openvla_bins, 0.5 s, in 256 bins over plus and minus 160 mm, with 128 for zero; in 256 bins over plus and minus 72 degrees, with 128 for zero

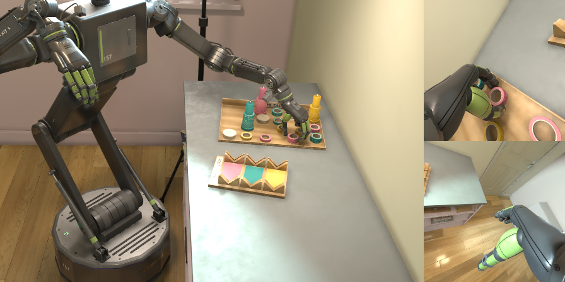R -343 -132 1358, -5 83 56, 75 40 -52, 96, tips 15 -12 123, 21 106 124, 4 106 125, -13 107 122, -28 104 102. L 302 -21 1939, -5 83 55, -85 -32 41, 45, tips 15 -17 124, 24 -77 125, 7 -76 125, -10 -40 66, -22 -39 60. Base. Camera 1081, 5 -83 -56

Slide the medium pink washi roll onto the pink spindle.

128 128 128 128 128 128 255 128 128 128 128 128 128 128 128 128 128 128 128 128 128 128 128 130 129 128 128 128 97 128 124 128 127 133 128 127 132 128 127 128 128 128 128 128 128 128 128
